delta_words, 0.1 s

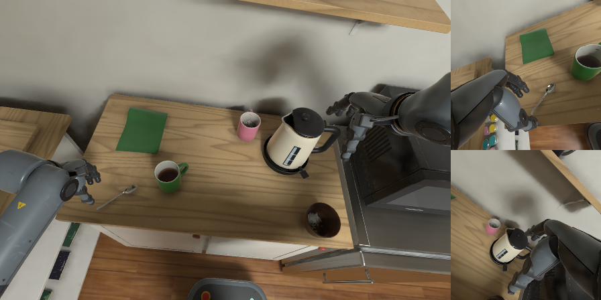R 295 379 289, 1 100 0, 7 0 100, 96, tips 17 -13 122, 29 106 123, 6 107 125, -18 107 121. L -296 631 226, 22 94 -27, 25 -32 -91, 56, tips 17 -11 124, 27 -83 125, 6 -83 124, -13 -40 66. Camera 767, 10 86 51, 99 -11 0

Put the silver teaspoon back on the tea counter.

R away 1 tipaway 0 L right 4 up 20 tipaway 0 open 16t500511500i501490500m500489500r500500500
